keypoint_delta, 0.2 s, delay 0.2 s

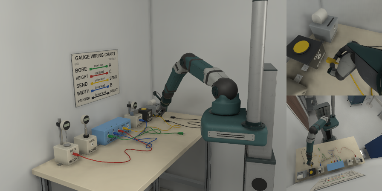R 71 586 1921, -62 79 3, 49 35 80, 4, tips 19 33 107, 19 59 108, 6 45 63. Base. Camera 626, -1 22 98, 100 3 0

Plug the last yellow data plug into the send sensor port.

R495500503502503503498499496t501522486i504480486m500500500 B500500500
